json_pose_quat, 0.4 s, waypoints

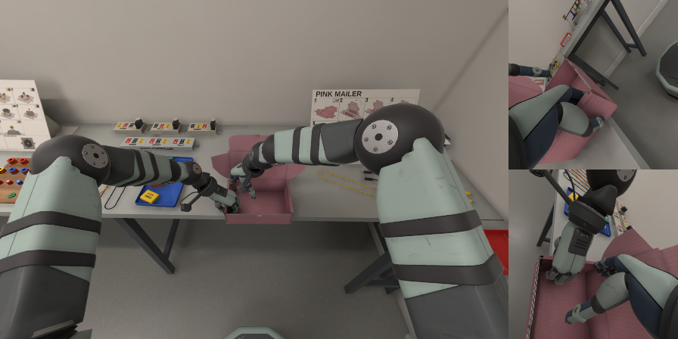R 548 38 907, -9 -10 -99, 69 71 -13, 81, tips 13 -11 103, 18 89 104, 3 89 106, -10 90 102. L 510 91 826, 0 0 -100, 8 100 0, 10, tips 13 -31 102, 18 -54 104, 3 -54 104, -11 -53 101. Base. Head 0 47. Camera 134 2 1446, 68 0 -73, 0 -100 0
{"right": {"position": [0.548, 0.038, 0.907], "rotation": [0.025, -0.377, -0.924, 0.062], "gripper": 0.081, "thumb": [0.013, -0.011, 0.103], "index": [0.018, 0.089, 0.104], "middle": [0.003, 0.089, 0.106], "ring": [-0.010, 0.090, 0.102]}, "left": {"position": [0.510, 0.091, 0.826], "rotation": [0.002, -0.040, -0.999, -0.001], "gripper": 0.010, "thumb": [0.013, -0.031, 0.102], "index": [0.018, -0.054, 0.104], "middle": [0.003, -0.054, 0.104], "ring": [-0.011, -0.053, 0.101]}, "base": [0.000, 0.000, 0.000], "head": [-0.001, 0.821]}

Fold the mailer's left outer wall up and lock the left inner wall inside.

{"right": {"position": [0.550, 0.045, 0.906], "rotation": [0.026, -0.383, -0.921, 0.065], "thumb": [0.013, -0.010, 0.104], "middle": [0.004, 0.089, 0.105]}, "left": {"position": [0.511, 0.090, 0.824], "gripper": 0.000, "thumb": [0.016, -0.056, 0.091], "index": [0.017, -0.034, 0.097], "middle": [0.003, -0.044, 0.101], "ring": [-0.010, -0.051, 0.100]}, "base": [0.000, 0.000, -0.001]}
